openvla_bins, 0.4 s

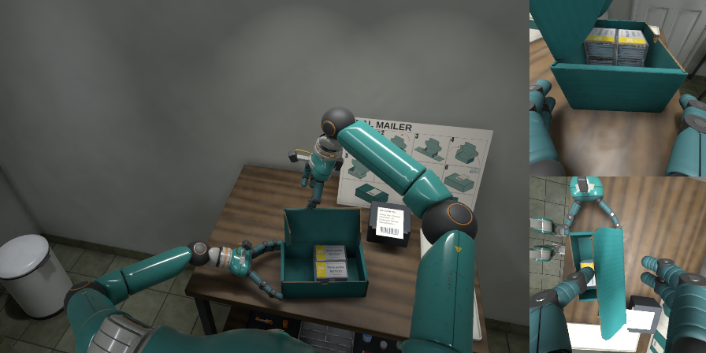R 115 44 1036, -18 68 71, 3 -72 69, 60, tips 0 -39 145, 12 38 147, -12 38 146. L 43 263 1151, 96 23 17, -2 66 -75, 126, tips 0 87 138, 12 -86 139, -12 -87 139. Base. Camera 1791, -6 -75 -65

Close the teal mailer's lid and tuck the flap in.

128 128 128 128 128 128 122 128 128 128 128 128 128 128 128 128 143 129 128 128 128 128 255 128 128 128 128 128 128 128 128 128 128 128 128
